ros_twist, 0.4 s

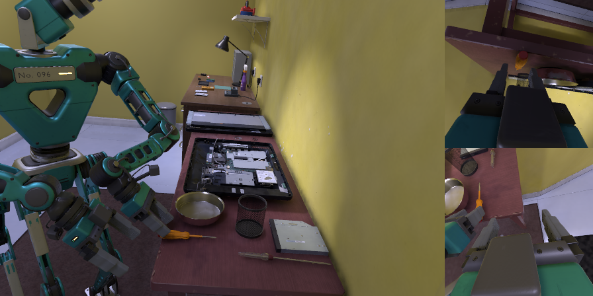R 581 -27 86, 48 57 -67, 72 -69 -6, 94. L 518 118 45, 50 50 -71, -71 70 0, 46. Camera 1057 -265 549, -63 68 -38, 71 70 8

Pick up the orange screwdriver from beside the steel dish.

right_twist: {linear: {x: 0.000, y: 0.000, z: 0.000}, angular: {x: 0.00, y: 0.00, z: 0.00}}
right_gripper: {position: 0.094}
left_twist: {linear: {x: 0.014, y: 0.021, z: -0.051}, angular: {x: 0.00, y: 0.00, z: 0.00}}
left_gripper: {position: 0.040}
